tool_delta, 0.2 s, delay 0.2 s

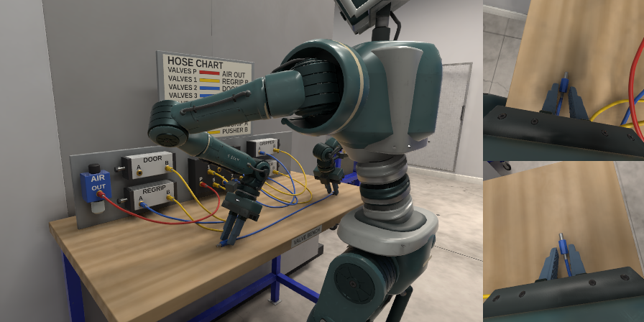R 389 381 1191, 35 87 36, 72 -1 -70, 21. L -34 381 754, -38 87 -32, -65 0 76, 21. Base. Camera 397, 0 21 98, 100 -1 0

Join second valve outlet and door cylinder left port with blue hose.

R499500503500499500480 L498500503499499500479 B500500500
